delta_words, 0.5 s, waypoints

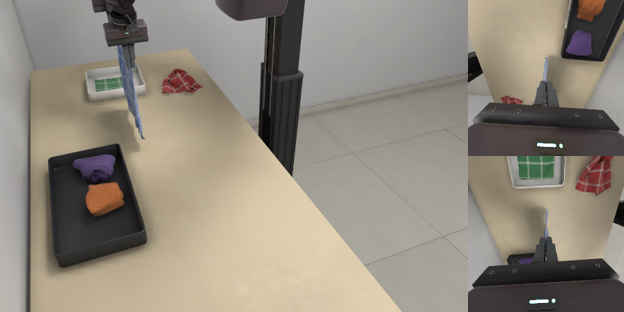R -409 482 1370, 2 100 -5, 93 0 37, 2. L -300 482 1101, -5 99 13, -93 0 -37, 2. Base. Camera 803, 0 60 80, 100 0 0

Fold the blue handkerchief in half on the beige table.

R away 2 tipaway 0 open 1 L up 1 away 1 tipaway 0 open 1 B500500500
